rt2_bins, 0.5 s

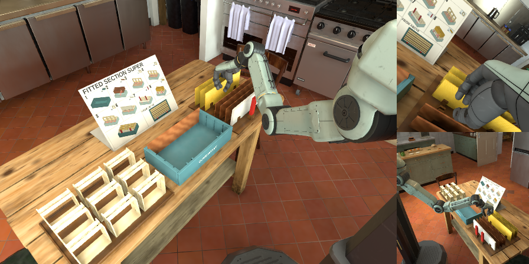R 797 -25 160, 2 1 -100, 87 49 2, 16, tips 20 37 149, 30 72 150, 8 73 150, -14 49 79. Base. Camera -170 447 871, 68 -25 -69, -32 -95 2

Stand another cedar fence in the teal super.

0 157 68 119 128 130 133 222 128 130 128 128 129 128 128 128 128 128 127 128 128 128 128
